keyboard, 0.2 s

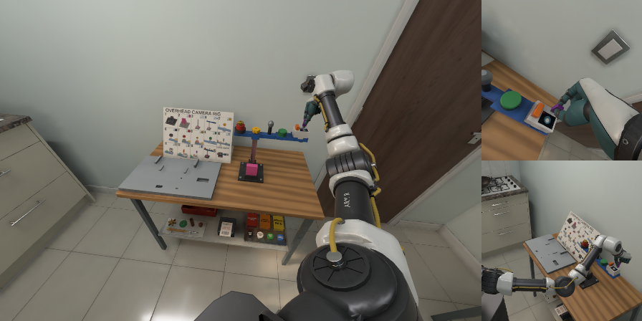R 322 319 697, -4 100 3, 8 -3 100, 0, tips 17 39 124, 18 57 125, 7 45 62, -10 43 56, -22 41 51. Base. Head -41 36. Camera 645, 3 63 77, 100 -5 0

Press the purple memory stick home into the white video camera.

> f5
